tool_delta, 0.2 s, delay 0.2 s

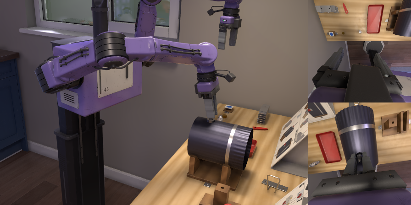R 222 452 1040, 20 97 -10, -45 0 -89, 21. L 326 269 1370, 0 100 0, -62 0 -79, 94. Base. Camera 686, 1 37 93, 100 -3 0

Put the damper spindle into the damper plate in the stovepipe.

R498499508500500500521 L500500500
